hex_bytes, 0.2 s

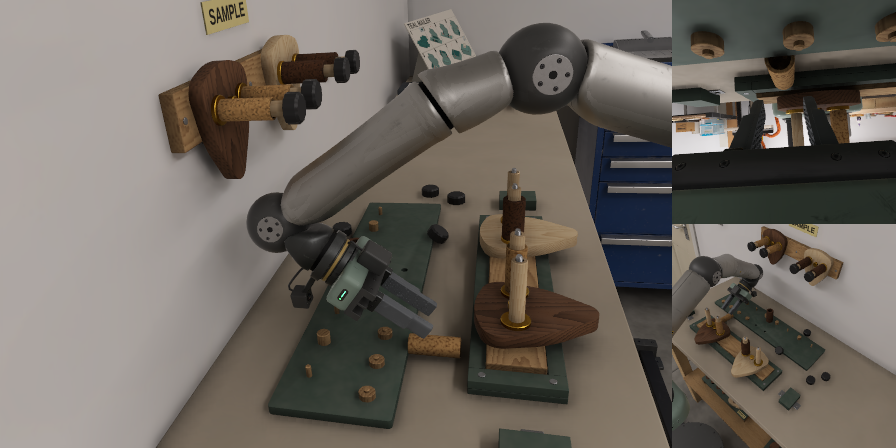R 75 422 606, 79 57 -21, 26 0 97, 39. Base. Camera 482, -4 42 91, 100 9 0

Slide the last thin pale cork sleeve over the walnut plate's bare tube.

88D7FE864800800800A48800800800
